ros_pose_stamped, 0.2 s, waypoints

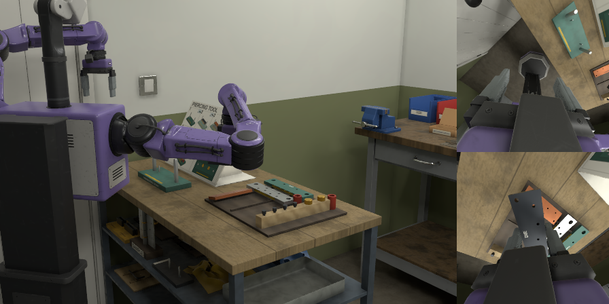R 381 -421 163, 3 4 -100, 100 4 3, 50. L 461 89 361, 0 0 -100, 0 -100 0, 94. Base. Camera -1212 -800 621, 94 23 -26, 23 -97 -1
right_pose: {position: {x: 0.3810, y: -0.4213, z: 0.1627}, orientation: {x: -0.693, y: -0.720, z: -0.024, w: 0.001}}
right_gripper: {position: 0.0497}
left_pose: {position: {x: 0.4611, y: 0.0886, z: 0.3611}, orientation: {x: -1.000, y: 0.000, z: 0.000, w: 0.001}}
left_gripper: {position: 0.0940}
base: {forward: 0.0000, left: 0.0000, turn_left: 0.000}

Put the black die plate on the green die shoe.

right_pose: {position: {x: 0.4120, y: -0.3657, z: 0.1656}, orientation: {x: -0.532, y: -0.847, z: -0.021, w: -0.006}}
right_gripper: {position: 0.0395}
left_pose: {position: {x: 0.4606, y: 0.0897, z: 0.3611}, orientation: {x: -1.000, y: 0.000, z: 0.000, w: 0.000}}
base: {forward: 0.0001, left: 0.0000, turn_left: 0.000}
